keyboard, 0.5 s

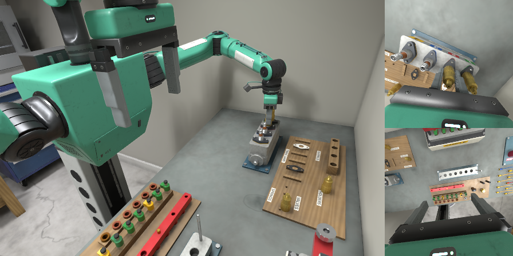R -72 117 299, 0 100 0, -49 0 -87, 110. L 276 447 799, 0 100 0, 30 0 96, 28. Base. Camera 592, -5 50 87, 100 9 0

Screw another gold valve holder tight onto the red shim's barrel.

L> e29 z15
